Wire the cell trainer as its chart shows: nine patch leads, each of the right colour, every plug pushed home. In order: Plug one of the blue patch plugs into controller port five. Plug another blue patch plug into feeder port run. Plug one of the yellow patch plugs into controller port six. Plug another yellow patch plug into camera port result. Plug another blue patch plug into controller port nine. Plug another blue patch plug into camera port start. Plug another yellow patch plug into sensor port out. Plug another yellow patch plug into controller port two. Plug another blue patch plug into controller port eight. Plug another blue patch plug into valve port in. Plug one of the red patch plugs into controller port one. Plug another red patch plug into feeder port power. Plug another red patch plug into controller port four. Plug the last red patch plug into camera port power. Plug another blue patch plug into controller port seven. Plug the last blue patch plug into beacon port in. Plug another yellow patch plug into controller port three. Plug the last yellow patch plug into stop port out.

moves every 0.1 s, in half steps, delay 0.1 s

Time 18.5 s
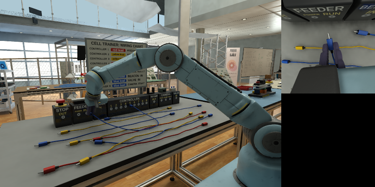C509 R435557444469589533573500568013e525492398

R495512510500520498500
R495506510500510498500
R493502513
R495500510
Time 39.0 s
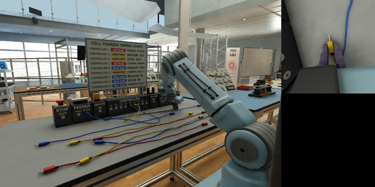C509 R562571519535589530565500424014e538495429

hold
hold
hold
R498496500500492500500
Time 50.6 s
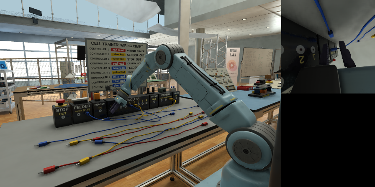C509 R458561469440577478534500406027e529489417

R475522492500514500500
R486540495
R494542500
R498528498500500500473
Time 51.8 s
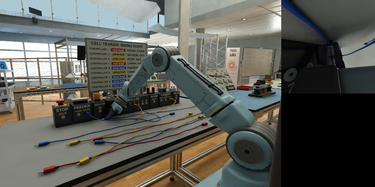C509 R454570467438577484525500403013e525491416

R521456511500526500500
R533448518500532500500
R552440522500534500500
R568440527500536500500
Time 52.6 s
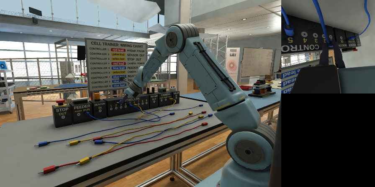C509 R477548477438577515477500403013e537473403

R591484539500536500500
R593492539500536498500
R593504543500536498500
R592514545500536500500
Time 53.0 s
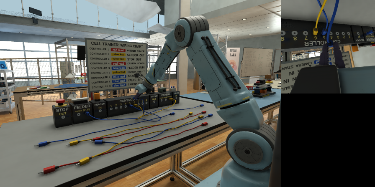C509 R498545485444577532451501413013e544468399

R586528546500534500500
R580538546500534498500
R563544545502536498500
R545546539502536500500
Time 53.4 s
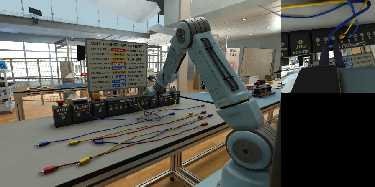C509 R516552495455577545430501429012e547469402

R522538530500528500500
R506526524500520500500
R495512516
R491504513500504500500
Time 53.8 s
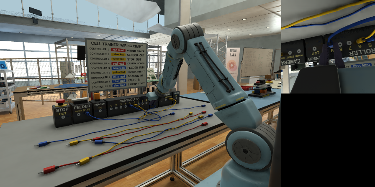C509 R520559502464577553417501444013e543473407

R493500509
hold
R500500500
hold
hold
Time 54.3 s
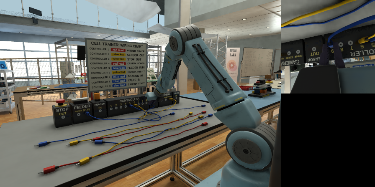C509 R519559503465577553417501445013e541474408

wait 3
R498496504
R497494508
R497496508
R497498508
R497498508
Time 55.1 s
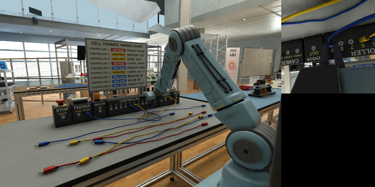C509 R519558504465577553417501444013e541475408

R497498508
R495500508
R495500508
R495500508
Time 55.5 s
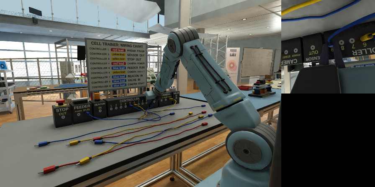C509 R518558506465577553417500445013e540476409

R495500508
R495500510
R491502513
R500502502500500500500
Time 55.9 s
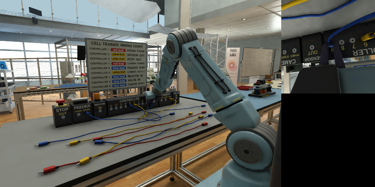C509 R517558507465577553417500444013e539477410

hold
hold
R498500502
hold
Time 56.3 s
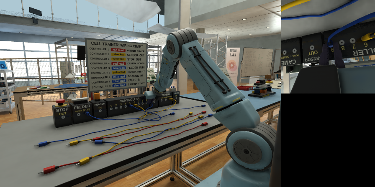C509 R517558507465578552417500444013e539477410

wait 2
R500500500502502500500
R502500498
R504500496
R504500496502502502500
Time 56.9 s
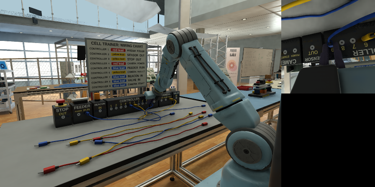C509 R517558507466577553417501445013e539477409

R500500500
R496500506500500500500
R495500508
R495500508
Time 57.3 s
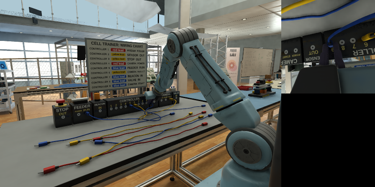C509 R518558507466577554416501445013e539476409

R493500511
R491500515
R498502502500500500500
hold
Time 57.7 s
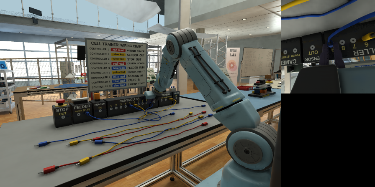C509 R518558507466578553417501445013e538477410

R498500502
R498500502
hold
hold
R500500500502502502500
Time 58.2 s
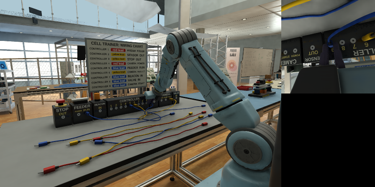C509 R518558507466578553416501445013e539477410

R502500498
R504498496
R505500492
R511500481
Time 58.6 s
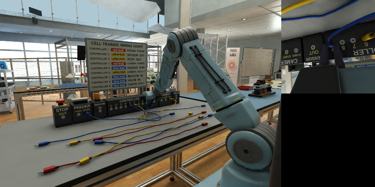C509 R518558506466577554416501446013e539476409

R516500475
hold
R500500502
hold
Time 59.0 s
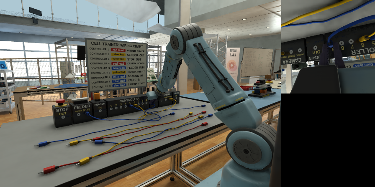C509 R520558503466577554416501446013e542474407

R498500502
hold
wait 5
R498500502
R496502506
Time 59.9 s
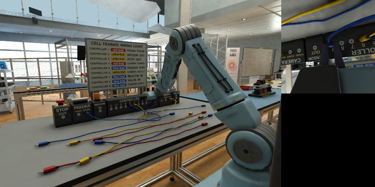C509 R520558504466577554416501446013e541474407

R495502508
R495500508
R494498506
R494500506
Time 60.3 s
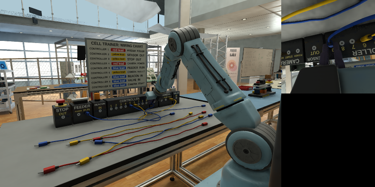C509 R519558505466577554416501446013e540475408

R495500508500498500500
R495500508
R495500508
R495500508
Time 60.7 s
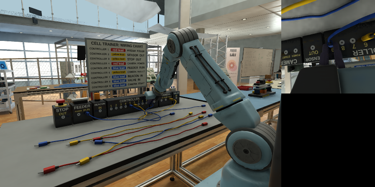C509 R518558507465577554416501445013e539476409

R493500511
R491500513
R498502502500500500500
hold
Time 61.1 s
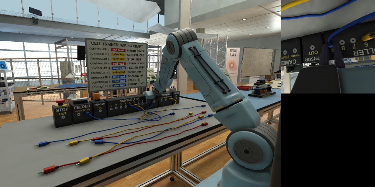C509 R517558507465578553417500445013e539477410

hold
R498500502
hold
hold
R498500502502502500500
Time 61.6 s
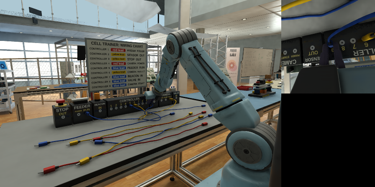C509 R518558507465578553417500445013e539477410

R500500500
R502500496
R502504496502500502500
R500508496
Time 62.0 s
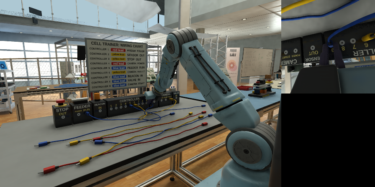C509 R518558507466577554416501445013e539477409

R500510498
hold
R500502500500502500500
R496500502
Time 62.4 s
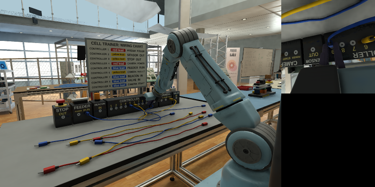C509 R518560506466577554416501446013e540476410

R494500506
R495500508
R495500510
R493502513
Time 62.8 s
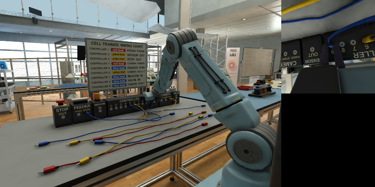C509 R517560507466577554416501446013e539477410

R491502515
R493502511
R491502513
R489502515
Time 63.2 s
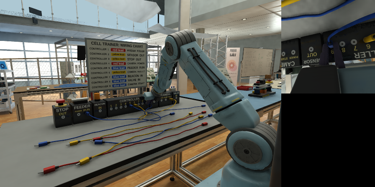C509 R516560509466577554416501446013e538478411

R489502517
R500502502502500500500
hold
hold
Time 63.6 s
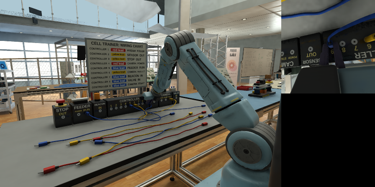C509 R516559509466577554416501446013e537479411

hold
hold
hold
R505502492
R509502485
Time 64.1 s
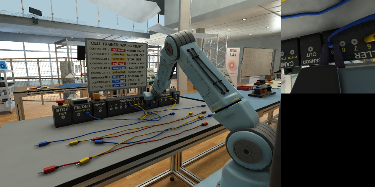C509 R516559509466577555416501446013e538479411

R514502479
R520502472
R526502466
R520500468
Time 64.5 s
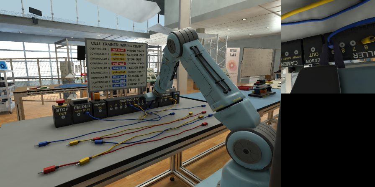C509 R518560505466577555416501446012e540476410

R509500483
R498500502
hold
hold
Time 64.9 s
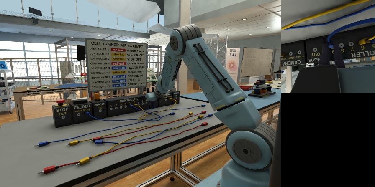C509 R520560503466577554416501446012e542474408

hold
R498502502
R496502504
R496502506
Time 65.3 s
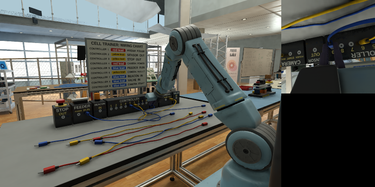C509 R520560503466577554416501446012e541474408

R497500508
R497496508
R494496506
R494498506
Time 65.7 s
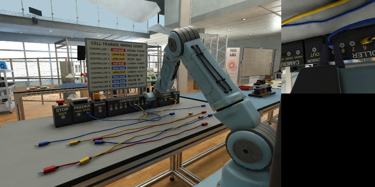C509 R519560505466577554416501446012e541475409

R495498508
R497498508
R496500506
R495500508
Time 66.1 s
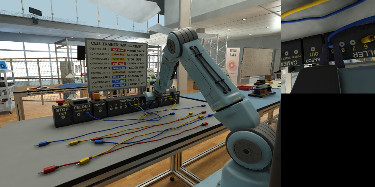C509 R518559506466577554416501446012e539476409

R495500508
R495500508
R495498508
R495498510
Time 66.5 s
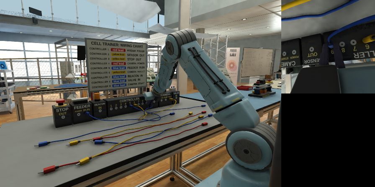C509 R517560508466577554416501446012e538478410

R493500513
R493500513
R491500515
R491500517
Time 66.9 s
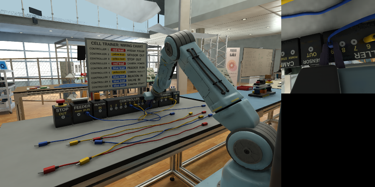C509 R516559509466578553416501445012e537479411

R500502502500500500500
R502502500502500502500
hold
R502500498
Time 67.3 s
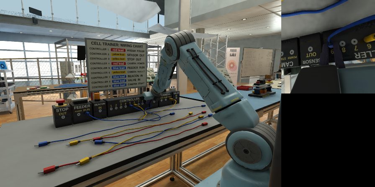C509 R516559509465577554416501445013e538479411

hold
hold
R506500494500502500500
R509500487
R513500483
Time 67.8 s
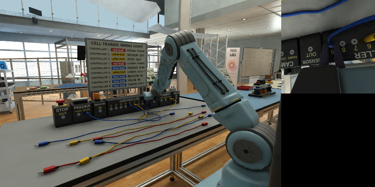C509 R516559509466577554416501446013e538478411

R516500477
R524500468
R522500468
R509500485
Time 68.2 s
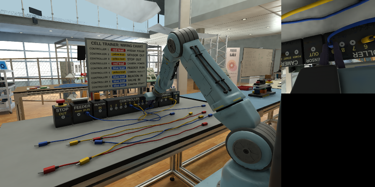C509 R519559505466577554416501446013e540475409

R498500502
hold
hold
hold
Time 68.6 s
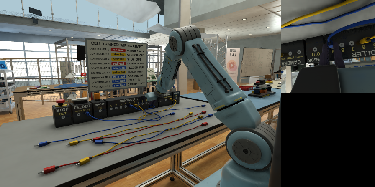C509 R520559503466577554416501446013e541475408

R498502502
R496504504
R494504506
R494500506
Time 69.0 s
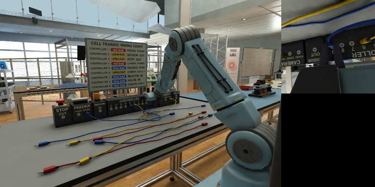C509 R519560504466577554416501446013e541475408

R494498506
R494498506
R495500508
R497500508
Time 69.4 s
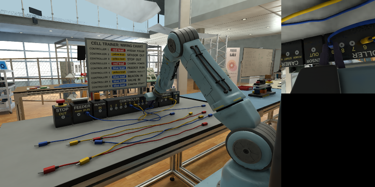C509 R518560505466577554416501446013e540476409

R497500508
R495498508
R495498508
R495500508
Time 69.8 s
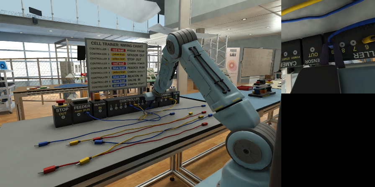C509 R517560507466577554416501446013e539477410

R495502510
R493502511
R493502513
R491502513
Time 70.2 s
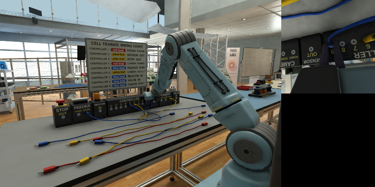C509 R516559508466577554416501446013e538478411

R491502515
R489502517
R500502500500500500500
hold
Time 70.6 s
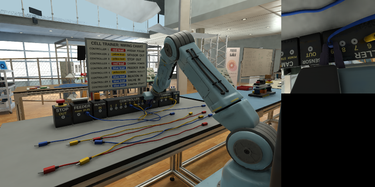C509 R515559510466578553416501446013e537479412

hold
R502502496500500500500
hold
hold
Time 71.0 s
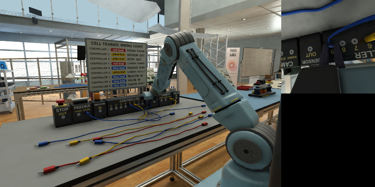C509 R515559510466577554416501446013e537479411

R502502498
R500502500
R498502502
R498502504
R496502506
